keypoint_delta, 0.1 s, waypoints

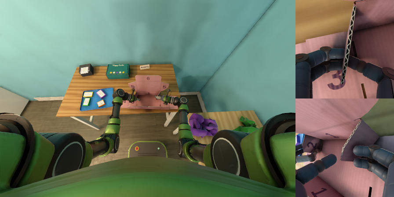R 85 787 459, -61 58 54, 76 60 22, 26, tips 0 -22 129, 12 22 131, -12 21 130. L -120 840 471, 16 88 45, 94 0 -34, 0, tips 0 7 128, 12 -7 129, -12 -8 129. Base. Head 0 61. Camera 848, 0 87 49, 100 0 0

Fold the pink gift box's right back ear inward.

R474500514497497499504503501t500499500i500500500m500500500 L500506501502501496502502496t500492495i500506497m500508497 B500500500 E499500
